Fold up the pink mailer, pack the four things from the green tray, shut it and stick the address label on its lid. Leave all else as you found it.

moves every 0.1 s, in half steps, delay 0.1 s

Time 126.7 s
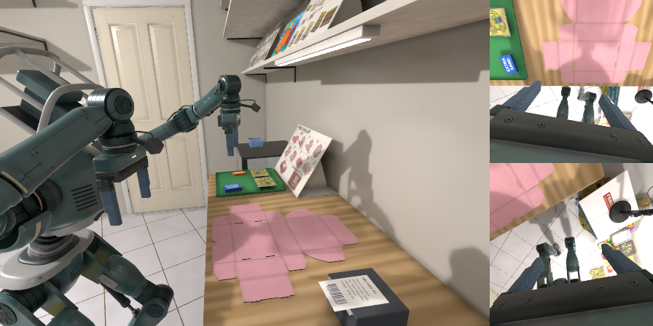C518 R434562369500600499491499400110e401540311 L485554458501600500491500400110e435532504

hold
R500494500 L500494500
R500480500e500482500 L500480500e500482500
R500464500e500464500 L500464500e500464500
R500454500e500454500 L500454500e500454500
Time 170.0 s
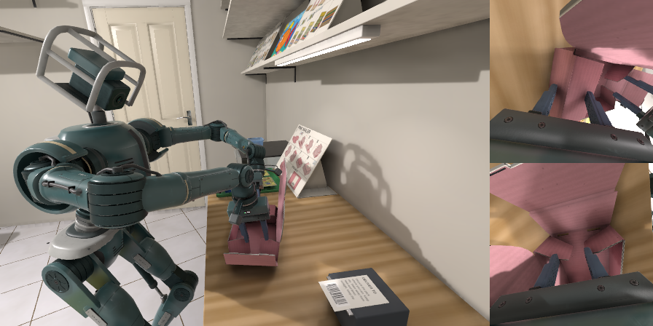C518 R501610407519598511402518511048e444543344 L504609449501588453490454412054e463549537

L522522504549492467494
L522524507538492466500
L524524508526494465494
L523524512518496466500
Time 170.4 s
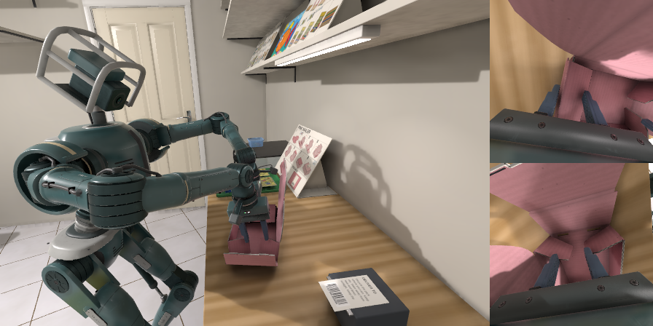C518 R501610407519598511402517511047e444543344 L508613450526596488489490401043e468539524

L525518513508496466494
L523514512501498468500
L522514511499500472494
L519514511499500477500
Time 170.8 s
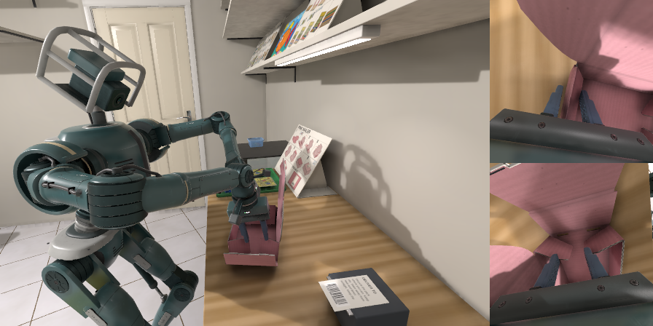C518 R501610407519598511402517511047e444543344 L512616452549587495490500400033e469539521

L514510511501498486494
hold
L508506509503498500494
hold
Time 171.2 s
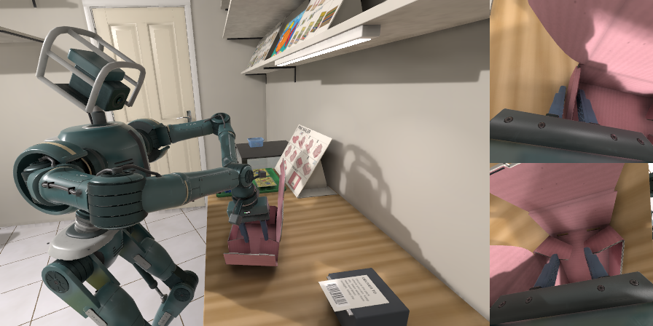C518 R501610407518598511402517511047e444543344 L514617452559581493490499401022e469541522

L508504509503498500494
hold
L508502509503496500495
hold
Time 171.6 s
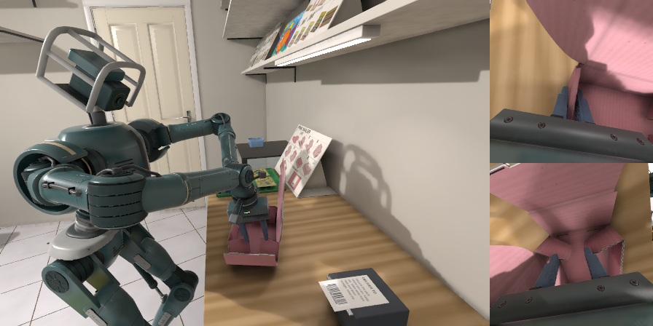C518 R501610407518598511402517511047e444543344 L514618452558581493489499401014e469541522

hold
L510504507
L510514507501498498497
L508524509501498498497
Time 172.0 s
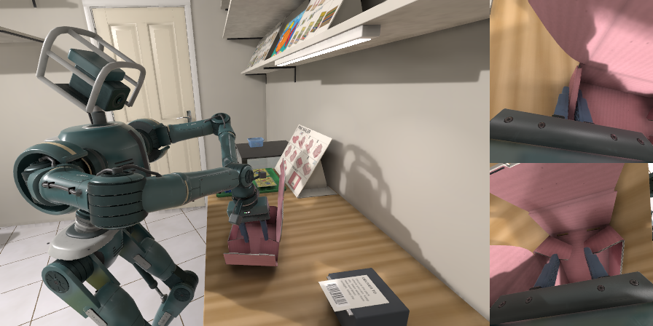C518 R501610407518598511402517511047e444543344 L514618452558581494490499401011e469541522

L507534508503498500497
L507542508
L505548506502496504497
L505552506
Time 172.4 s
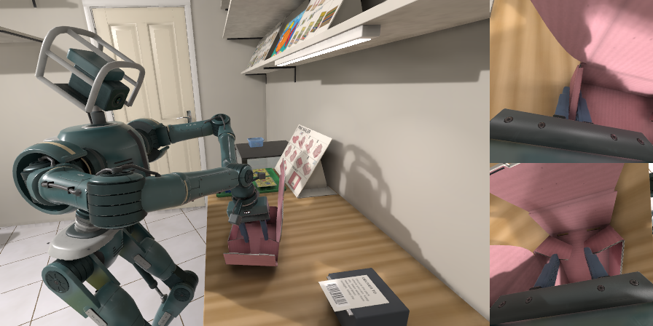C518 R501610407519598511402518511047e444543344 L514619452561579494489500401009e469542522

L505556506
L505556506501498506504
L505552506
hold
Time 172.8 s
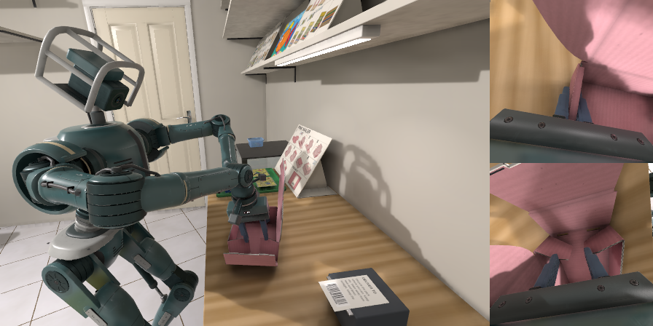C518 R501610407519598511402518511048e444544344 L514620452559580493489500401010e469543522

hold
hold
hold
hold
